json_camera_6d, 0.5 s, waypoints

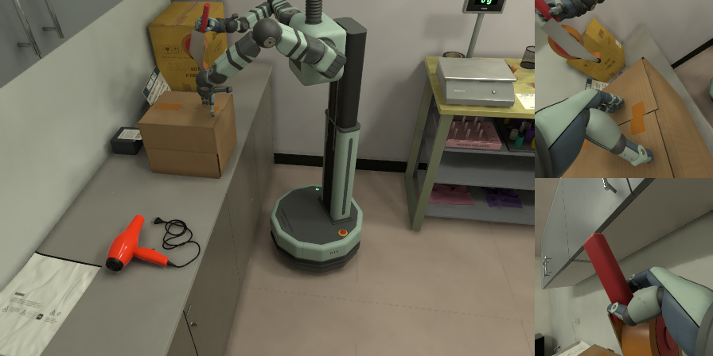R -280 -647 1755, -17 70 -69, -83 -48 -28, 15, tips 15 23 104, 18 53 105, 5 50 105, -10 46 102. L -228 -283 1644, 3 74 67, 24 64 -73, 81, tips 13 9 102, 18 -89 104, 4 -89 106, -11 -90 102. Base. Camera 1895, -4 -76 -64
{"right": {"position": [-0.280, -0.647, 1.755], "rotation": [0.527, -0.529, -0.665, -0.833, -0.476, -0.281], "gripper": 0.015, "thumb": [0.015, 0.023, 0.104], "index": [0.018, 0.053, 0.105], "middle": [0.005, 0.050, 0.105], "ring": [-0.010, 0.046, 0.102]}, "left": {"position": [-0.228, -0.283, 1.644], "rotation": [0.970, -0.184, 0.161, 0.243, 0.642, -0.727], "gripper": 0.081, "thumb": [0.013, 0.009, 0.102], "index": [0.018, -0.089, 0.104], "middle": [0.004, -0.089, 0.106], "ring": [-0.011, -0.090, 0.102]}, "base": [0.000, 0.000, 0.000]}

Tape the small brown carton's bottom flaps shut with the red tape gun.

{"right": {"position": [-0.343, -0.612, 1.653], "rotation": [0.585, -0.538, -0.607, -0.802, -0.493, -0.337], "gripper": 0.000, "thumb": [0.015, 0.068, 0.076], "index": [0.017, 0.026, 0.090], "middle": [0.004, 0.033, 0.095], "ring": [-0.009, 0.042, 0.100]}, "left": {"position": [-0.228, -0.277, 1.648], "rotation": [0.969, -0.191, 0.157, 0.245, 0.646, -0.723], "gripper": 0.081, "thumb": [0.012, 0.005, 0.103], "index": [0.018, -0.089, 0.104], "middle": [0.003, -0.090, 0.105], "ring": [-0.011, -0.090, 0.102]}, "base": [0.000, 0.000, 0.000]}
